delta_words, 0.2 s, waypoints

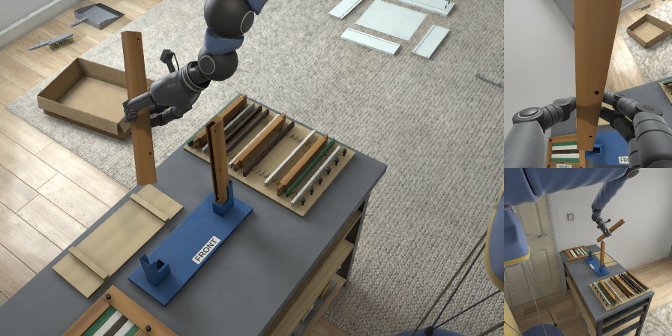R -265 802 835, -71 69 16, 64 52 57, 34, tips 0 -28 176, 15 29 177, -15 28 177. Base. Camera 1189, -2 76 65, 100 2 0

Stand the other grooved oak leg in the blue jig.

R right 9 down 19 near 25 tipaway 6 ccw 4 tipleft 5 close 15t500523492i500482494m500483494 B500500500
